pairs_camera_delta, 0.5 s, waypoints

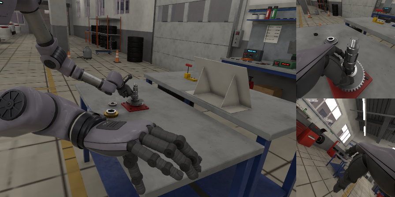R 28 128 315, 60 80 -2, 72 -55 -43, 96, tips 15 -12 123, 26 105 124, 5 106 125, -16 106 122, -40 102 103. L -91 -2 1232, 56 76 34, 19 28 -94, 37, tips 14 -10 124, 23 -78 126, 5 -45 63, -12 -43 56, -28 -40 50. Base. Camera 484, 7 -94 -34

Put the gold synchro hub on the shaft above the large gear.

R: position x=+0 y=+0 z=+0 | L: position x=-19 y=-18 z=-22 rotation rx=-0.3 ry=+1.6 rz=+1.2 grip=+15 thumb thumb_x=+1 thumb_y=+10 thumb_z=+0 index index_x=+1 index_y=-14 index_z=+0 middle middle_x=+0 middle_y=+0 middle_z=+7 ring ring_x=+0 ring_y=+3 ring_z=+8 little little_x=+0 little_y=+1 little_z=+4 | base forward=+0 left=+0 turn_left=+0.0
